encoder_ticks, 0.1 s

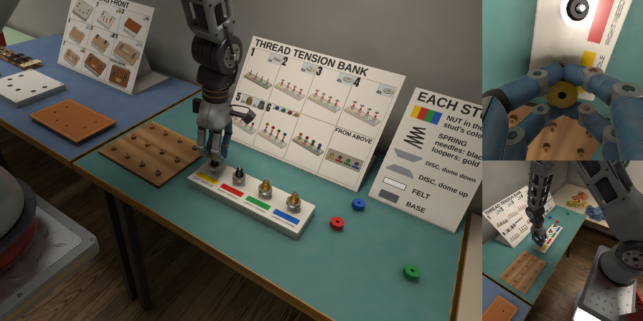R joints 6 44 118 1 18 159, 641 -48 84, -1 1 -100, -97 -25 1, 0, tips 20 -6 145, 18 7 145, -18 4 144, -18 -3 145. Torso joints 573. Base. Camera 120 -429 575, 68 40 -62, 54 -84 6
2116,2548,3395,2056,2257,3858,0,20,-6,145,18,7,145,-18,4,144,-18,-3,145,573,0,0,2048

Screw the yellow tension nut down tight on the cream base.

2116,2549,3391,2054,2261,3938,18,19,-18,147,18,18,146,-18,18,147,-18,-18,147,573,0,0,2048
